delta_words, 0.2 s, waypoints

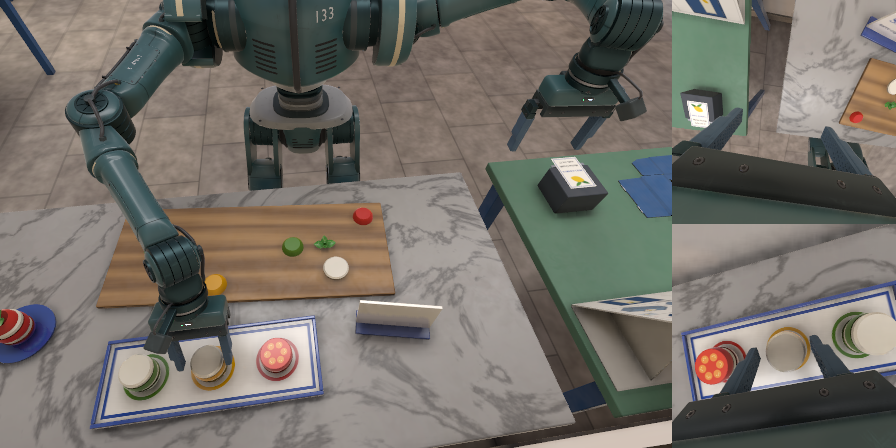R -210 654 171, 6 91 -42, -99 0 -14, 70. L 391 436 497, 0 100 0, -100 0 -6, 110. Base. Camera 1585, 2 82 58, 100 -3 0

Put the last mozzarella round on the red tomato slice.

R right 19 up 23 away 16 ccw 1 L right 0 B500500500
